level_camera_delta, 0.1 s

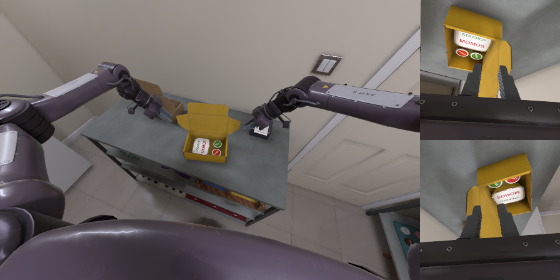R 175 495 452, -50 85 18, -37 -2 -93, 26. L -203 494 508, 58 82 5, -11 1 99, 26. Base. Head 9 53. Camera 711, 0 80 60, 100 0 0

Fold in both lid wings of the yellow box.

R497499525504482503500 L506500519503516501500 B500500500
